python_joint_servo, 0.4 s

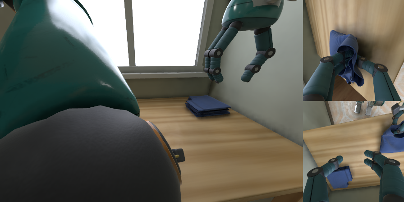R joints 93 49 -56 101 91 -103 -32, 466 -103 1010, 1 1 -100, -23 97 0, 51, tips 0 -35 145, 12 34 146, -12 34 147. L joints 100 28 -114 132 -139 99 -24, 360 101 814, 61 22 -76, -71 -26 -65, 0, tips 0 7 142, 12 -8 144, -12 -8 145. Torso joints 460. Base. Head 13 23. Camera 197 21 1043, 90 21 -38, 23 -97 0
right.servo_j([1.623, 0.857, -0.983, 1.762, 1.596, -1.795, -0.553])
right.gripper.move(0.051)
right.move_thumb(0.000, -0.035, 0.145)
right.move_index(0.012, 0.034, 0.146)
right.move_middle(-0.012, 0.034, 0.147)
left.servo_j([1.740, 0.486, -1.984, 2.298, -2.424, 1.721, -0.421])
left.gripper.move(0.000)
left.move_thumb(0.000, 0.007, 0.142)
left.move_index(0.012, -0.008, 0.144)
left.move_middle(-0.012, -0.008, 0.145)
torso.move(0.460)
base.move(0.000, 0.000, 0.000)
head.move(0.228, 0.395)

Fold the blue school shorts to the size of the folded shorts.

right.gripper.move(0.052)
left.servo_j([1.745, 0.509, -1.967, 2.312, -2.406, 1.692, -0.436])
left.gripper.move(0.026)
left.move_thumb(0.000, 0.023, 0.145)
left.move_index(0.012, -0.021, 0.147)
left.move_middle(-0.012, -0.021, 0.147)
